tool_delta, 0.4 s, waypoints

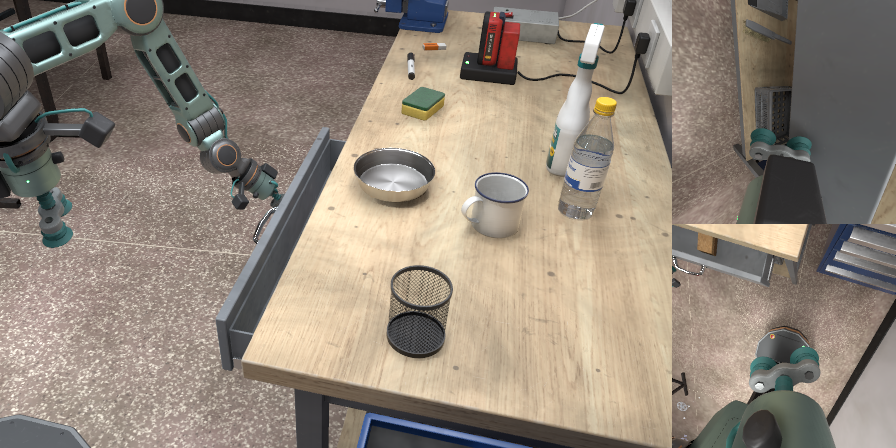R -309 440 583, 7 99 14, 30 11 -95, 40. L -92 822 1158, 73 68 5, 65 -66 -38, 40. Camera 826, 1 60 80, 100 -1 0

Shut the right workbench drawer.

R500500500500500500500 L499564559495502500500
